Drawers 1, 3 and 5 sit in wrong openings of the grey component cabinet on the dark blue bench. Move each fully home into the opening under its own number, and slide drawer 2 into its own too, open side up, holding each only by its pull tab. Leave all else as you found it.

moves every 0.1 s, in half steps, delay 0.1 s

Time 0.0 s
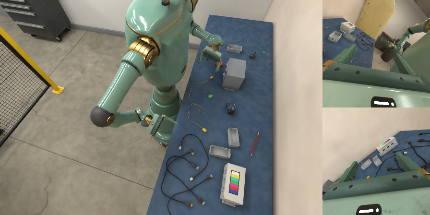C559 R505709333586506450451537421110e433644328 L561691431466508406412463529110e541691543

hold
B500499499
B499495497
B498491494
B497486491
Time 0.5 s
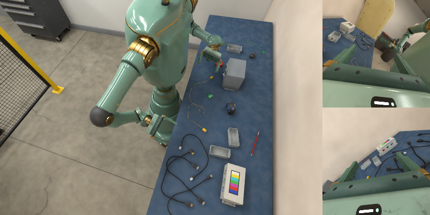C559 R503709332586506449451536421110e433644328 L561691430466507406412463529110e541691543

B496481487
B495476484
B493472481
R498500499 B492469479
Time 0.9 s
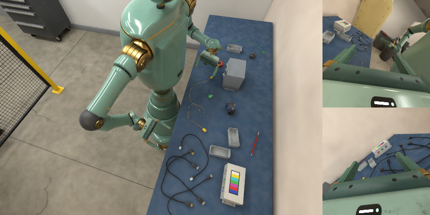C559 R493709325584506446447537423110e423644324 L554691421462507408413463533110e539691535

B492465477
B491462474
B491460473
B490457471
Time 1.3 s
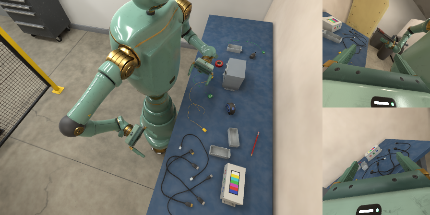C559 R473709314580507440442537427110e405644319 L541691405456508411416463539110e534691521

B489455470
B489454469
B489452468
B489453468
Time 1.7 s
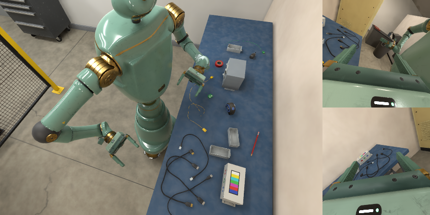C559 R448709302574506433436537432110e380644313 L523691387448508415419463546110e527691504

B489452468
B489454469
B489455470
B490457471
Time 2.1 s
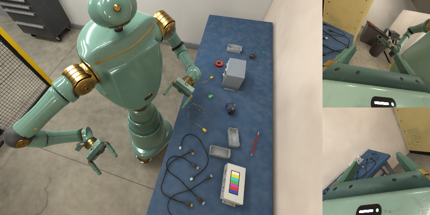C559 R420709292568506427430537439110e354644309 L503691370440508420424463553110e518691486

B490459472
B491462474
B492464476
B493468479
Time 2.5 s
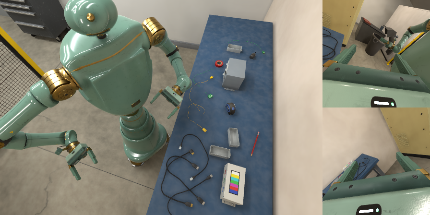C559 R396709286562506422426537444110e331644308 L485691357434508425428463559110e508691471

B494472482
B495476484
B495481487
B496486490
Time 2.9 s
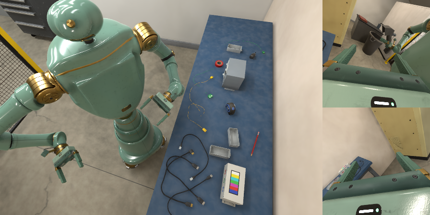C559 R380709283558506419423537448110e315644308 L473691349431508428431463563110e501691461

B498490493
hold
hold
hold
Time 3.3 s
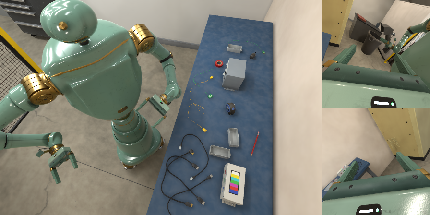C559 R375709282556506418422537449110e309644309 L468691347429508430432463564110e498691457

hold
hold
hold
hold
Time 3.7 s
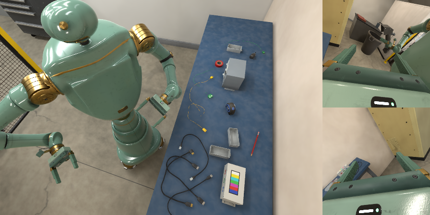C559 R375709282556506418422537449110e309644309 L469691347429508430432463564110e498691457

hold
hold
hold
E503499
E517496
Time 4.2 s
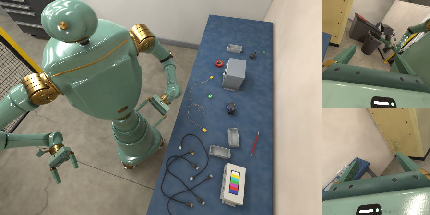C559 R375709282556506418422537449110e309644309 L469691347429508430432463564110e498691457

E542490
E574483
E605475
E632469
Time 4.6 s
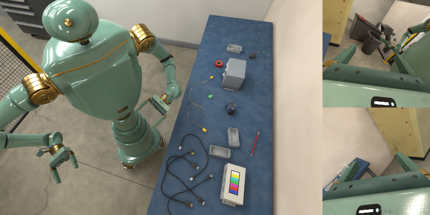C559 R375709282556506418422537449110e309644309 L469691347429508430432463564110e498691457

E652465
E664462
E668461
E662462
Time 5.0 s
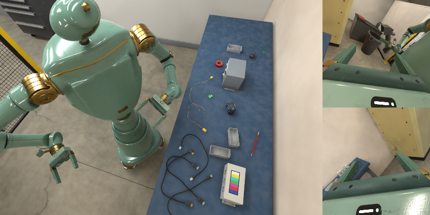C559 R375709282556506418422537449110e309644309 L469691347429508430432463564110e498691457

E649465
E628470
E600476
E566484
